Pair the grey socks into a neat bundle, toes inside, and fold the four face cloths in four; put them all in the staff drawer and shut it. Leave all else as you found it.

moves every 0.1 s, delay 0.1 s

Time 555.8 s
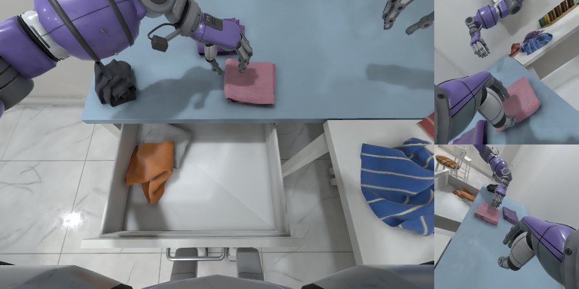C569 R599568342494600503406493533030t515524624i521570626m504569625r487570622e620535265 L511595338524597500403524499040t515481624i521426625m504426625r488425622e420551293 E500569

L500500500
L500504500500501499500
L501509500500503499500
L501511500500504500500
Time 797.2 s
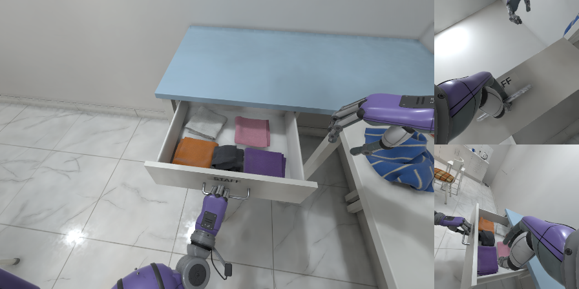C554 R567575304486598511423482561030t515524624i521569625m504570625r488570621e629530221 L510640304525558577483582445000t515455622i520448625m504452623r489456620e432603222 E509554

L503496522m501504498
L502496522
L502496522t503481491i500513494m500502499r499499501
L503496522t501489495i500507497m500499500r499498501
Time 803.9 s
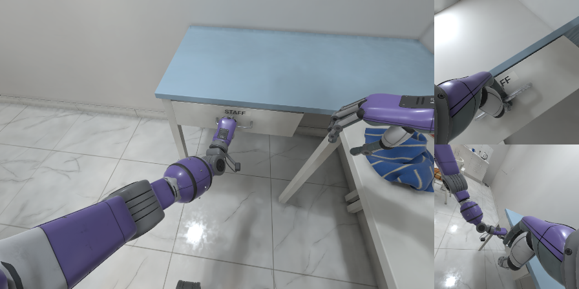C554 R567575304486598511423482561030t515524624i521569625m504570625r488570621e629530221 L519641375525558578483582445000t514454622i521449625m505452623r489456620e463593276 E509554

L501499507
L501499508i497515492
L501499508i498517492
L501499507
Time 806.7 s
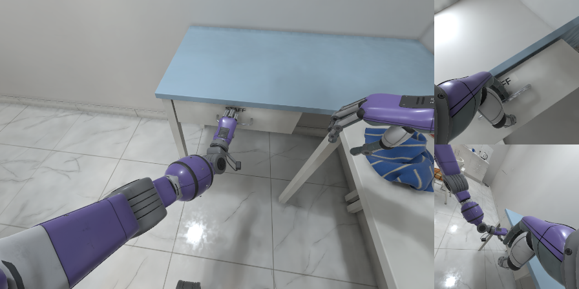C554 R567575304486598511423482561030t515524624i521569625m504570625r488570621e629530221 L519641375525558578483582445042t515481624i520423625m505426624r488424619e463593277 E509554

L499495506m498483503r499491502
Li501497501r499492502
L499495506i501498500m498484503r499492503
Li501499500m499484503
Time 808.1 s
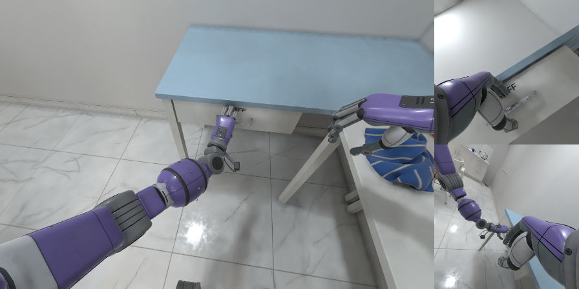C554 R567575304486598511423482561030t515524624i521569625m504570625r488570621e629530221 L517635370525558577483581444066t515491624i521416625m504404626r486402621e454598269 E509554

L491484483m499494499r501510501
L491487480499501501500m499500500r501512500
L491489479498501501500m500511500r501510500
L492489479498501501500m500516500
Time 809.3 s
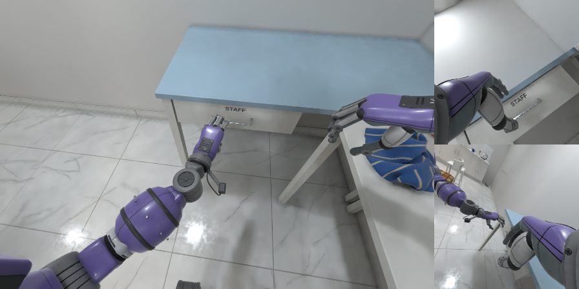C554 R567575304486598511423482561030t515524624i521569625m504570625r488570621e629530221 L506621343526564572479577440060t515491624i521416625m504415625r488415622e434604242 E509554

L495497486
L496499490
hold
hold
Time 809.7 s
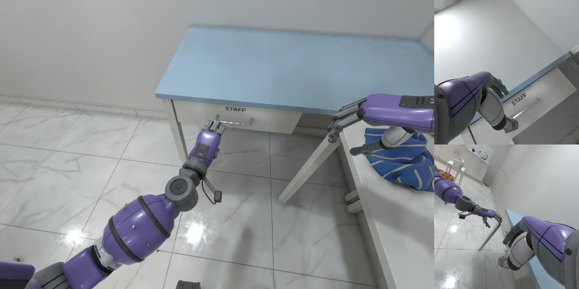C554 R567575304486598511423482561030t515524624i521569625m504570625r488570621e629530221 L504620339526564572478577440060t515491624i521416625m504415625r488415622e431603239 E509554

hold
hold
hold
hold
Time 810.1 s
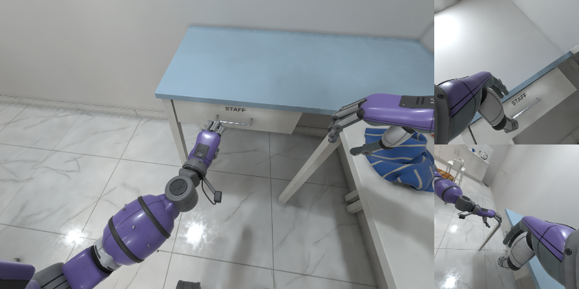C554 R567575304486598511423482561030t515524624i521569625m504570625r488570621e629530221 L504620339526564572478577440060t515491624i521416625m504415625r488415622e431603239 E509554

hold
hold
hold
hold
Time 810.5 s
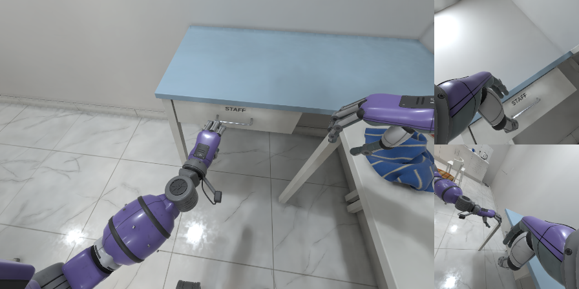C554 R567575304486598511423482561030t515524624i521569625m504570625r488570621e629530221 L504620339526564572478577440060t515491624i521416625m504415625r488415622e431603239 E509554

done
